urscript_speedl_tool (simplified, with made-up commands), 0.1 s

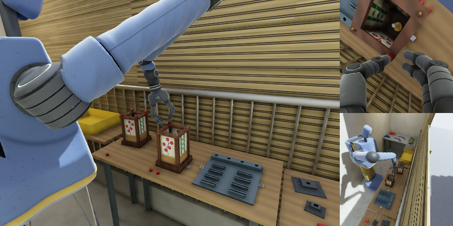R -42 369 1012, 23 97 1, -97 23 0, 26, tips 0 -25 176, 15 24 178, -15 24 178. Base. Camera 595, -1 31 95, 100 4 0

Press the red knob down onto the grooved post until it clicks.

speedl(in_tool([0.001, 0.017, 0.053, 0.00, 0.00, 0.00]), a=5)
rq_move(211)
set_thumb([0.000, 0.000, 0.000])
set_index([0.000, 0.000, 0.000])
set_middle([0.000, 0.000, 0.000])
set_base([0.000, 0.000, 0.00])
